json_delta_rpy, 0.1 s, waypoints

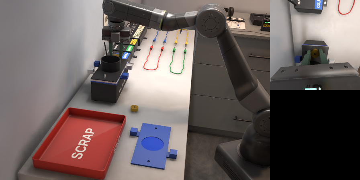R 482 479 970, 0 0 -100, -38 -92 0, 29. Base. Camera -682 848 1483, 81 -32 -48, -35 -94 5

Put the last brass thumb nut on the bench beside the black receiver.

{"arm": {"position": {"x": 0.0, "y": 0.0, "z": 4.0}, "rotation": {"roll": 0.0, "pitch": 0.1, "yaw": 27.5}, "grip": 0.00}, "base": {"forward": 0.4, "left": 0.4, "turn_left": 0.0}}
